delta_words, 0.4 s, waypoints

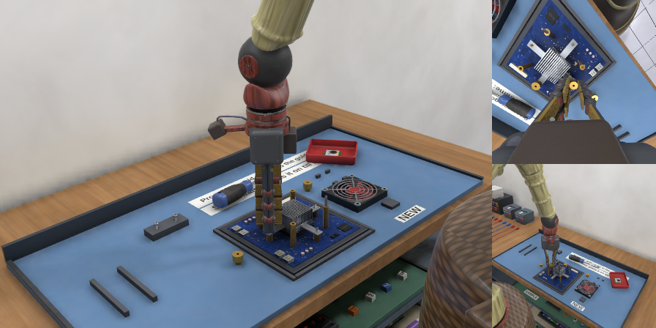R 16 529 878, -1 100 0, -4 0 -100, 16. Camera 596, -2 43 90, 100 4 0

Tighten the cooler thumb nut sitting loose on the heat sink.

R away 1 cw 23 open 15
